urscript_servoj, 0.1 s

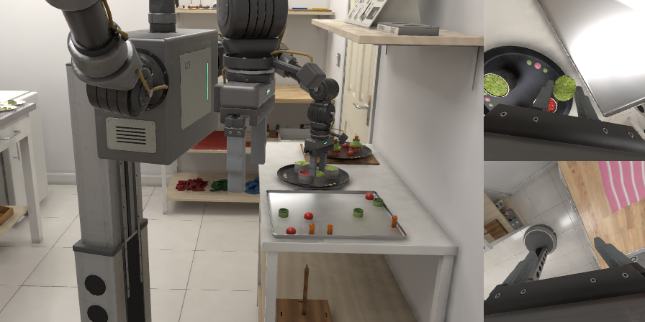R joints -9 131 13 111 -75 38 124, 386 -507 1301, 0 0 -100, 0 -100 0, 110. L joints 83 77 -108 102 -66 -6 85, 379 545 952, 0 0 -100, -49 -87 0, 41. Torso joints 871. Base. Camera 541 -1146 1521, -24 92 -30, 97 25 2
servoj([-0.1582, 2.2821, 0.2302, 1.9303, -1.3019, 0.6566, 2.1656]) # right
rq_move(0) # right
servoj([1.4550, 1.3479, -1.8885, 1.7885, -1.1519, -0.1124, 1.4772]) # left
rq_move(159) # left
set_torso([0.871])
set_base([0.000, 0.000, 0.0000])

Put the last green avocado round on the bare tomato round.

servoj([-0.1591, 2.2840, 0.2301, 1.9267, -1.3023, 0.6582, 2.1628]) # right
servoj([1.4454, 1.4489, -1.8919, 1.7556, -1.1329, -0.0932, 1.3462]) # left
rq_move(162) # left
set_base([0.000, 0.000, -0.0004])
